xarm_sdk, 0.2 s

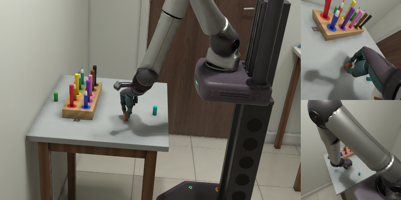R 420 93 36, 0 0 -100, 51 -86 0, 5, tips 15 32 125, 16 61 126, 6 44 74, -10 40 66, -22 40 59. Base. Camera 344 1515 790, -1 -90 -44, -100 -3 8
arm.set_servo_cartesian([419.8, 92.5, 35.5, 179.9, 0.2, 30.4])
arm.set_gripper_position(45)
arm.move_thumb(15.2, 32.2, 125.0)
arm.move_index(15.5, 61.1, 126.0)
arm.move_middle(6.3, 43.6, 74.0)
arm.move_ring(-9.9, 40.2, 65.8)
arm.move_little(-21.6, 39.6, 59.2)
base.move(0.0, 0.0, 0.0)

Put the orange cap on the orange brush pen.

arm.set_servo_cartesian([419.8, 92.5, 35.2, 179.9, 0.3, 30.4])
arm.set_gripper_position(0)
arm.move_thumb(15.2, 41.3, 122.0)
arm.move_index(16.5, 52.1, 123.0)
arm.move_middle(6.3, 43.6, 71.0)
arm.move_ring(-9.9, 40.2, 62.8)
arm.move_little(-20.6, 39.6, 56.2)
base.move(-0.1, 0.0, 0.0)
